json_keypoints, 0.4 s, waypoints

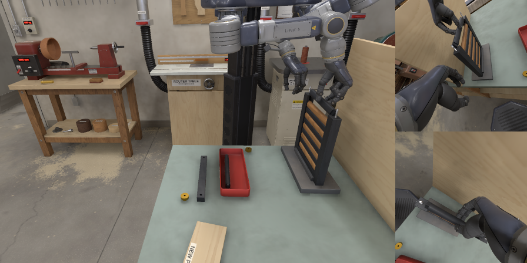R 478 -88 290, -21 -28 -94, 49 80 -35, 12, tips 15 33 125, 24 59 125, 6 60 125, -10 43 56, -22 42 51. L 253 3 247, 0 0 -100, -100 0 0, 33, tips 15 -23 124, 23 -71 125, 6 -70 125, -10 -41 66, -22 -39 59. Base. Camera 974 -790 578, -80 37 -47, 44 90 -3
{"right": {"points": [503.0, -54.8, 402.1, 470.0, -100.8, 295.1, 485.4, -75.5, 284.2], "thumb": [14.9, 32.9, 124.6], "index": [23.5, 58.8, 125.5], "middle": [6.4, 60.2, 125.0], "ring": [-10.3, 43.2, 55.6], "little": [-22.0, 41.8, 50.7]}, "left": {"points": [254.0, 2.0, 367.2, 226.9, 2.5, 247.4, 280.0, 2.7, 247.1], "thumb": [14.9, -22.5, 124.1], "index": [23.4, -70.8, 125.4], "middle": [6.3, -70.5, 125.3], "ring": [-9.6, -40.5, 66.1], "little": [-21.8, -39.5, 59.1]}, "base": [0.0, 0.0, 0.000]}

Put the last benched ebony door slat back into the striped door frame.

{"right": {"points": [494.6, -72.0, 406.3, 473.9, -97.8, 290.6, 484.2, -81.0, 286.7], "thumb": [17.8, 54.0, 117.1], "index": [21.2, 45.3, 120.1], "middle": [6.1, 52.5, 121.5], "ring": [-10.7, 42.8, 55.2], "little": [-21.5, 41.3, 51.2]}, "left": {"points": [254.4, 2.3, 367.2, 226.9, 2.6, 247.4, 280.5, 2.9, 247.1], "thumb": [15.0, -22.6, 124.1], "index": [23.3, -70.7, 125.4], "middle": [6.3, -70.4, 125.3], "ring": [-9.7, -40.6, 65.5], "little": [-21.6, -39.5, 59.1]}, "base": [0.1, 0.1, 0.000]}
